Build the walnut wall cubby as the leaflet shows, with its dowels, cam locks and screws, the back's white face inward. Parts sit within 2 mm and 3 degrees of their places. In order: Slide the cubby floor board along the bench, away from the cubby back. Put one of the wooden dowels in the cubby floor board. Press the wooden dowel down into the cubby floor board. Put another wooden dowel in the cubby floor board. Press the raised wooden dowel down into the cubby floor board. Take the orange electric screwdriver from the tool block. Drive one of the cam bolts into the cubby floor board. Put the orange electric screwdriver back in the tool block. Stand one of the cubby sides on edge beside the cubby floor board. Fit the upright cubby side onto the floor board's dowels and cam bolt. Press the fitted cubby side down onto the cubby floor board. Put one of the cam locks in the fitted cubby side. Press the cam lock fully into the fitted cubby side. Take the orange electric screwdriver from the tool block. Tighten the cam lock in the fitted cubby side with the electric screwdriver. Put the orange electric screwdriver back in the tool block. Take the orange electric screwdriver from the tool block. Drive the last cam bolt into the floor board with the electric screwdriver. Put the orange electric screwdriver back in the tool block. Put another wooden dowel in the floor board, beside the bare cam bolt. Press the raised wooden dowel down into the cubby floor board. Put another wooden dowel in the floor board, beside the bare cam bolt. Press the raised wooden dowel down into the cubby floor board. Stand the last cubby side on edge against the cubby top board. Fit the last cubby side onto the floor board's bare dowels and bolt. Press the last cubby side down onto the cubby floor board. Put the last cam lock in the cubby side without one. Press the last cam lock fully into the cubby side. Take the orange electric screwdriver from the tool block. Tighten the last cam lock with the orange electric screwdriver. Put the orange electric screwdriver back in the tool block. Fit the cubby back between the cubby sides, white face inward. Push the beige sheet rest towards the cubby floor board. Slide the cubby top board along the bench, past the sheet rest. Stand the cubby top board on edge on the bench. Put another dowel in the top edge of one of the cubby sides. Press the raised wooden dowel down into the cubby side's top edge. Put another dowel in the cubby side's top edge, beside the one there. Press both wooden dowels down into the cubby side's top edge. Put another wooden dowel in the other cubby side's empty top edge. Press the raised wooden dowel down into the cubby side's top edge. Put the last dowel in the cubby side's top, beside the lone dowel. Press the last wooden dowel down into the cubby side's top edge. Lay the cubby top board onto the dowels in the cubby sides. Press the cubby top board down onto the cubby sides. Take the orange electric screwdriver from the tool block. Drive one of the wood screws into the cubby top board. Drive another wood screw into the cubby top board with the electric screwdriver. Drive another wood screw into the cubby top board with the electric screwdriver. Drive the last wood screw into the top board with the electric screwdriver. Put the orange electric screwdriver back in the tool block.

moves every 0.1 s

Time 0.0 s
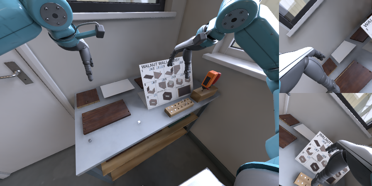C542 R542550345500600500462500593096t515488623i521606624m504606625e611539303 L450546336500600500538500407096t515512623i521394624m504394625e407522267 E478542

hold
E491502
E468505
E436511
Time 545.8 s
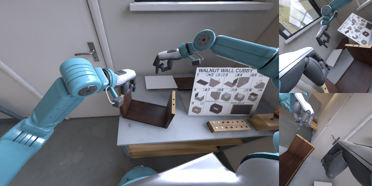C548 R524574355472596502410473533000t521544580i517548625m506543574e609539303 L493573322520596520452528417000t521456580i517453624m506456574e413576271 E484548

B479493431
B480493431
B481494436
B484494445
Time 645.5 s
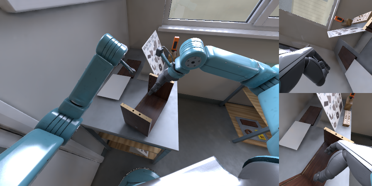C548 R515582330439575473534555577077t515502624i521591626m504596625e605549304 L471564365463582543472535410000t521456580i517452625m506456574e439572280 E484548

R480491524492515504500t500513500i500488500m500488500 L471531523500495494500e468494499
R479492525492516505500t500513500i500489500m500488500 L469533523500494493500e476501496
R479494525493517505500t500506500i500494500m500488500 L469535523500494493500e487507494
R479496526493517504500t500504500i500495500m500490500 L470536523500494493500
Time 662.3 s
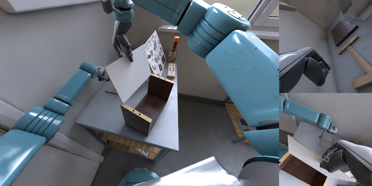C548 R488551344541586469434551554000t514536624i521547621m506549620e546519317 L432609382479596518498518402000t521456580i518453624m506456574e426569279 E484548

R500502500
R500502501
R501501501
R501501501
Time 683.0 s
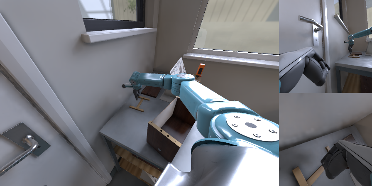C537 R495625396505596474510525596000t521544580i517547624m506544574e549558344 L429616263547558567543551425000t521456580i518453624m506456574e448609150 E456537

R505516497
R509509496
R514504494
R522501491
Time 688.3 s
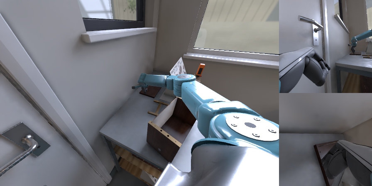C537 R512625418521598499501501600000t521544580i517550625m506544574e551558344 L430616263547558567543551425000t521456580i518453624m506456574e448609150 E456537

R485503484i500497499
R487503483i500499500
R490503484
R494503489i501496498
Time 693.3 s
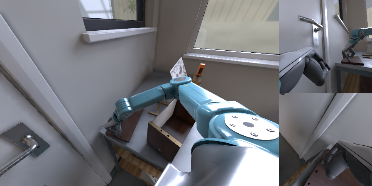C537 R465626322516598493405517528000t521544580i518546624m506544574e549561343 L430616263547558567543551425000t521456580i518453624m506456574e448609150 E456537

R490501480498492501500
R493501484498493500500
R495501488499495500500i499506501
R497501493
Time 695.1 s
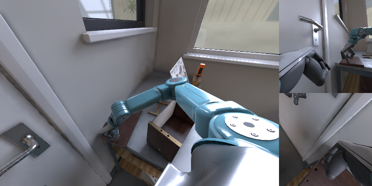C537 R462625314516598493403517517000t521544580i517550625m506544574e544562343 L430616263547558567543551425000t521456580i518453624m506456574e448609150 E456537

R501484502500501500500i498512502
R507481508500506499500
R515486513500511498500i500497499
R522493517500515498500i501494498
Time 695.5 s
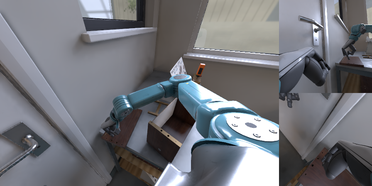C537 R466619318517598491406519527000t521544580i517551625m506544574e547558344 L430616263548557567543551425000t521456580i518453624m506456574e448609150 E456537

R526497520500517497500i501494499
R528499521500518497500
R528500521500518497500
R528501522500518496500e522492497
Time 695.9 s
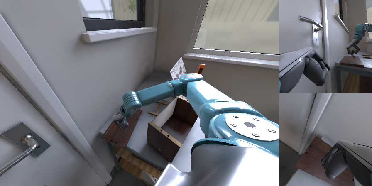C537 R476618325517598487415522548000t521544580i517548624m506544574e558557343 L430616263548557567543551425000t521456580i518453624m506456574e448609150 E456537

R527501521500519496500i500499500
R527500521500519496500i500500501
R528500521500518497500
R528500521500518497500
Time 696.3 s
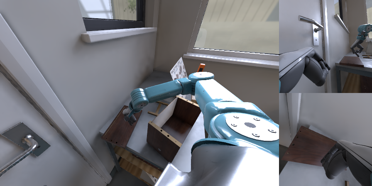C537 R489619335518597481435526571000t521544580i517547624m506544574e567554341 L430616263548557567543551425000t521456580i518453624m506456574e448609150 E456537

R528500521500518497500
R527500521500519496500
R527500521500519496500
R528500521500518496500
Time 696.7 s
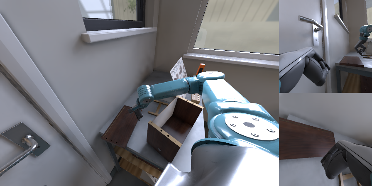C537 R501619344516596476458529586000t521544580i518547624m506544574e575552338 L430616263548557567543551425000t521456580i518453624m506456574e448609150 E456537

R528501521500518497500
R528501521500518497500
R528500521500518496500
R528500521500518496500
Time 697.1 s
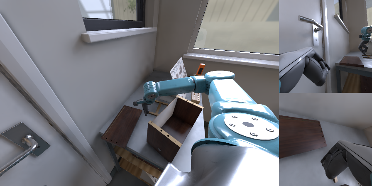C537 R512619353514595472483531594000t521544580i518547624m506544574e581550336 L430616263548557567543551425000t521456580i518453624m506456574e448609150 E456537

R527500521500518497500
R528500521501519497500
R528500520501519497500
R528500520500518496500
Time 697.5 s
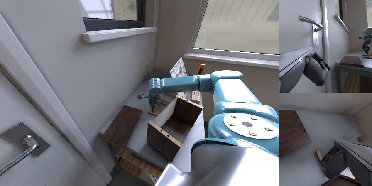C537 R524619362510595469511530595000t521544580i518547624m506544574e585549333 L430616263547557567543551425000t521456580i518453624m506456574e448609150 E456537

R528500521500518496500
R528500521500518497500
R528500520500518497500
R527500520500518497500
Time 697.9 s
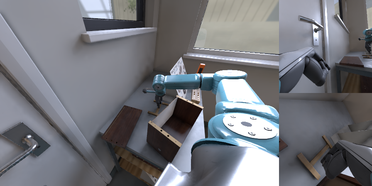C537 R536619370505594466536530588000t521544580i518547624m506544574e588548332 L430616263547558567543551425000t521456580i518453624m506456574e448609150 E456537

R525502518500516497500
R518509514500512497500
R511516508501507498500
R504515503501503499500
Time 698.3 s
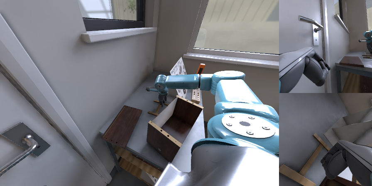C537 R542623375503594466551528582000t521544580i518547624m506544574e587549332 L430616263547558567543551425000t521456580i518453624m506456574e448609150 E456537

R501510501
R500505500
hold
hold
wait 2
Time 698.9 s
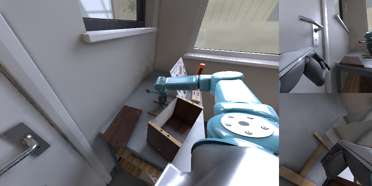C537 R542625375503594466551528582000t521544580i518547624m506544574e587549332 L430616263547558567543551425000t521456580i518453624m506456574e448609150 E456537

hold
hold
R498507501
R496513501e494500504
R493511503
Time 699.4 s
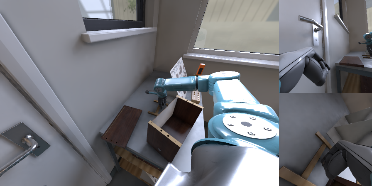C537 R541628376503594466551528582000t521544580i518547624m506544574e585550333 L430616263547558567543551425000t521456580i518453624m506456574e448609150 E456537

R490504507
R487502510
R484501514
R482500516
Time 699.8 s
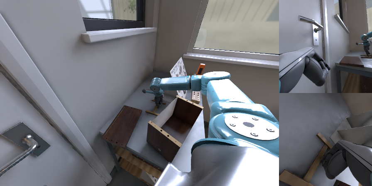C537 R535629381503594466551528581000t521544580i518547624m506544574e579551336 L430616263547558567543551425000t521456580i518453624m506456574e448609150 E456537

R481500516501500501500
R480500515504499504500
R478500514506499507500
R477500514507499508500i499502501
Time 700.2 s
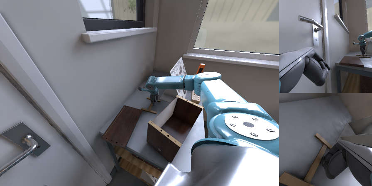C537 R526629387497596471548527583000t521544580i518547624m506544574e573553339 L430616263547558567543551425000t521456580i518453624m506456574e448609150 E456537

R477500514508499509500
R478500514508499509500
R478500513508499509500
R477500513508498509500i499500500
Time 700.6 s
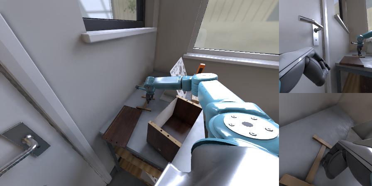C537 R516629393485597482544523587000t521544580i517548625m506544574e571555340 L430616263547558567543551425000t521456580i518453624m506456574e448609150 E456537

R478501513508498508500i500499500
R481501512506499507500i500499500
R483500510504500505500
R486500508i500501500
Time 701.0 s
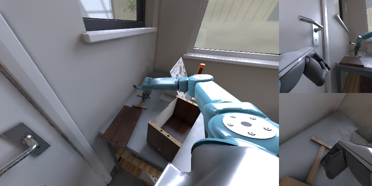C537 R509629398477597488541520589000t521544580i517547624m506544574e568556341 L430616263547558567543551425000t521456580i518453624m506456574e448609150 E456537

R489500506
R494500503
R498500501i500502501
R500500500i500502501
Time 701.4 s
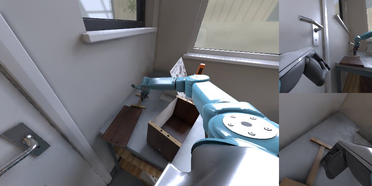C537 R506629399477597489540520589000t521544580i518546624m506544574e565557341 L430616263547558567543551425000t521456580i518453624m506456574e448609150 E456537

hold
hold
R502492499 L505500504502501503500
R504484497i499501500 L510500509504503506500
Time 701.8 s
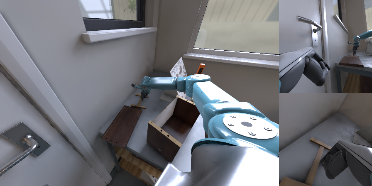C537 R506627399477597489541520589000t521544580i518548624m506544574e565557341 L431616264547558567541553426000t521456580i518453624m506456574e449610150 E456537

R503482491499502499500 L516500514506505509500
R499487485497504497500e501492501 L521500518507506512500
R495492482495506495500e493494503 L524501520508506513500
R493496480495507494500i500502501 L525501521509507514500
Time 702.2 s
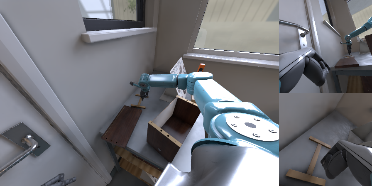C537 R506622394480597487546521586000t521544580i518546624m506544574e566554341 L438616271543558569526565429000t521456580i518453624m506456574e450613156 E456537

R492498480495507494500 L525500521509507515500
R492498480495507494500 L525500522509507515500
R492498480494507494500 L525501522509507514500
R492499479494507495500 L525501521509507514500
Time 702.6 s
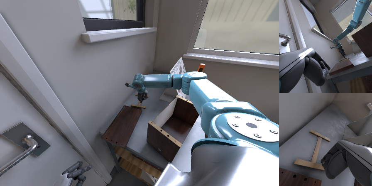C537 R503621385486597481557523579000t521544580i518548625m506544574e561554343 L449616280538558573504577437000t521456580i518453624m506456574e452616164 E456537

R493499480495507495500 L525500521509507515500
R493499481495507495500 L525500521509507515500
R495502487496504496500 L525500522509507514500e494503521
R497506493498502498500 L525501521509507514500e489502520
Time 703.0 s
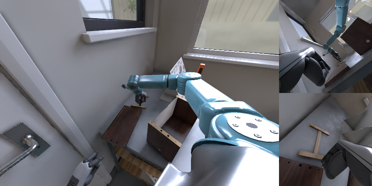C537 R501621377491597476565524572000t521544580i518548625m506544574e556555343 L460616291533555577478584450000t521456580i518453624m506456574e452618173 E456537

R499506497499501499500 L525501521509508515500e485501521
L524501521509507515500e482499522
L523501520509507514500e484498523
L522503518508506512500e488498522
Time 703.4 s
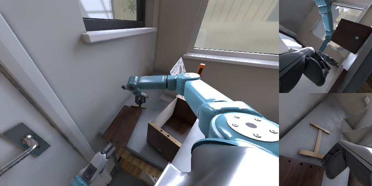C537 R500623376492597475566524571000t521544580i518548625m506544574e555556344 L470617300530551581456582464000t521456580i518453624m506456574e446618182 E456537

L516509514506505509500e493499517
L509516508503503506500e501500510
L504515503e505501504
L502510501
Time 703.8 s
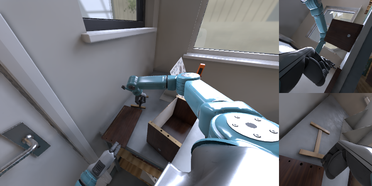C537 R500623376491597475566524571000t521544580i518548625m506544574e555556344 L474622303529550582449580469000t521456580i518453624m506456574e445617187 E456537

L500506500
hold
hold
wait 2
R500508500 L498507500
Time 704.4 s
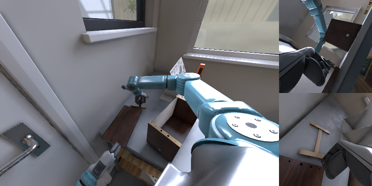C537 R500623376491597475566524571000t521544580i518548625m506544574e555556343 L474623303529550582449580469000t521456580i518453624m506456574e446618187 E456537

R499515499 L498514500
R498515497 L499515502
R497511495 L500511504
R497506494 L501506506
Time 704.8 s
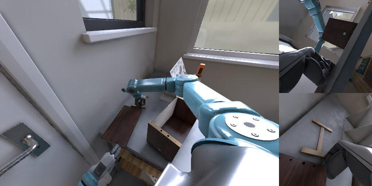C537 R500628375491597475566524571000t521544580i518548625m506544574e554558343 L473628304529550582449580469000t521456580i518453624m506456574e449618188 E456537

R497502492 L502502508
R497500492 L503500508i499499500
R497501492 L503501508i499496501
R498502493 L502501507i499496502
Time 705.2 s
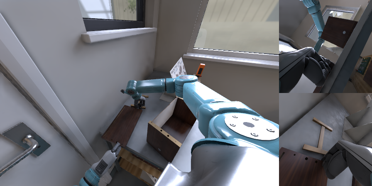C537 R499628373491597476566523571000t521544580i517554626m506544574e554559343 L474629306529550582449580469000t521457580i518459622m506456574e449618191 E456537

Ri500495498
Li499493502
Ri500492498 Li498489504
Ri501490497 Li497486505
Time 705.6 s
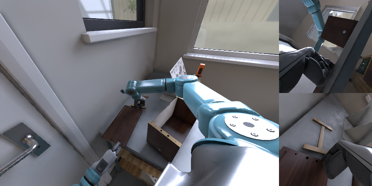C537 R499628373491597477566523571000t521544580i516556627m506544574e554559343 L474629307529550582449580469000t521456580i519461621m506456574e449618191 E456537

Ri501489497 Li497485506
Ri502488497 Li497484506
R498503496 Li497484506
Ri502487496 Li497483505
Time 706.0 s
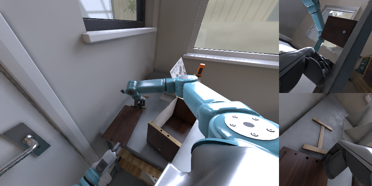C537 R499628373492597477566523571000t521544580i516555627m506544574e554559343 L474629307529550581449580469000t521456580i518459622m506456574e449618191 E456537

Ri502487496 Li497482505
Ri502486495
Ri502485495 Li496481505
Ri502484495 Li496480505
R497502494i503483494 Li496479505
R498499493499499501500i503482494 L503495504
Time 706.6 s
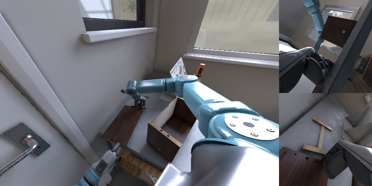C537 R499628373492597477566523571000t521544580i516554626m506544574e554559343 L474629306529551581448580469000t521457580i518458622m506456574e449618191 E456537

R499494493499499502500i503481493 L503490504i496478505
R500489492500499503500i504480492 L503484503i496477505
R500485490500499504500i502479491e511490500 L503481503i496476505
R501483490500499504500i500479491 L503480502i496476505
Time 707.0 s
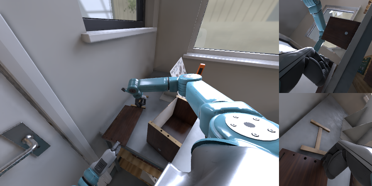C537 R500624373489597478566523572000t521544580i518552626m506544574e558556343 L474626306529551581448580468000t521457580i518457623m506456574e447618190 E456537

R501482489500499505500i504479491 L503479502i496475506
R501482489500499505500i505478491 L504479502i495474506
R501482489501499505500i505477490 L504478503i495474506e489498504
R501482489501499505500 L503479502i495471506
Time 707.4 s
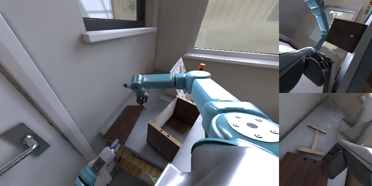C537 R502616371482597482564525573000t521544580i517550625m506544574e564553342 L474617304529551581448580468000t521456580i518459622m506456574e442617189 E456537

R501482488500499505500 L503479502i495470506
R502481488500499506500 L504478502i495469507
R502482487501499506500 L505478503i495469506
R502484487501498506500 L505480503i495468506
